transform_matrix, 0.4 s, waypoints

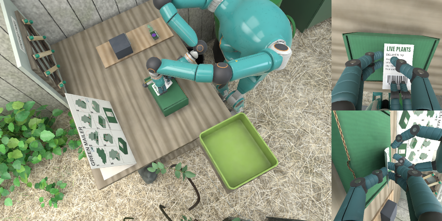R 520 -50 131, 86 -2 -51, 51 -3 86, 0, tips 0 -5 143, 12 6 146, -12 6 146. L 593 -24 128, 0 -1 -100, -7 -100 1, 14, tips 0 16 146, 12 -15 147, -12 -15 147. Base. Camera 789 568 1254, -12 -38 -92, -84 53 -11
right matrix: 0.036 0.506 0.862 0.520 0.999 -0.032 -0.023 -0.050 0.016 0.862 -0.507 0.131; gripper: 0.000; thumb: 0.000 -0.005 0.143; index: 0.012 0.006 0.146; middle: -0.012 0.006 0.146
left matrix: 0.998 -0.068 0.004 0.593 -0.068 -0.998 -0.006 -0.024 0.004 0.005 -1.000 0.128; gripper: 0.014; thumb: 0.000 0.016 0.146; index: 0.012 -0.015 0.147; middle: -0.012 -0.015 0.147
base: 0.000 0.000 0.000

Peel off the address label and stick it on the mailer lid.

right matrix: 0.036 0.507 0.861 0.516 0.999 -0.032 -0.023 -0.050 0.016 0.862 -0.507 0.118; thumb: 0.000 0.019 0.128; index: 0.012 -0.021 0.130; middle: -0.012 -0.018 0.132
left matrix: 0.998 -0.067 0.008 0.587 -0.067 -0.997 0.033 -0.049 0.006 -0.033 -0.999 0.112; thumb: 0.000 0.017 0.146
